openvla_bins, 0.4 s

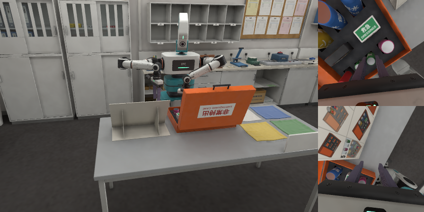R -19 -60 1680, -1 91 41, -45 -37 81, 57. L 218 19 1786, -1 91 41, -95 -14 28, 32. Base. Camera 823, 1 -91 -41

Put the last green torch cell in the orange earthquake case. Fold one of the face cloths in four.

128 128 128 128 128 128 113 128 142 134 128 128 128 0 128 128 128
